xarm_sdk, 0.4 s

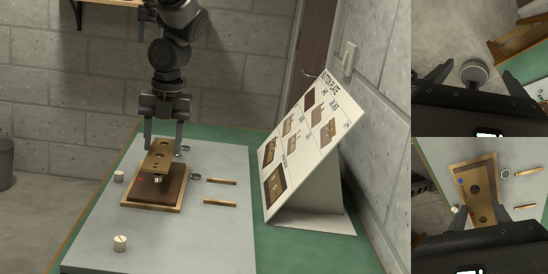R 302 -522 105, 0 0 -100, 72 -69 0, 55. L 651 54 220, 0 0 -100, 0 -100 0, 110. Base. Camera -313 -1330 498, 64 69 -34, 76 -64 11
right.set_servo_cartesian([301.6, -522.2, 105.0, 180.0, 0.0, 46.1])
right.set_gripper_position(426)
left.set_servo_cartesian([651.3, 53.6, 220.1, -180.0, 0.0, 0.0])
left.set_gripper_position(850)
base.move(0.0, 0.0, 0.0)

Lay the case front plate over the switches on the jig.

right.set_servo_cartesian([301.9, -523.5, 77.7, 179.9, 0.0, 46.2])
right.set_gripper_position(380)
left.set_servo_cartesian([651.2, 53.8, 220.0, -180.0, 0.0, 0.0])
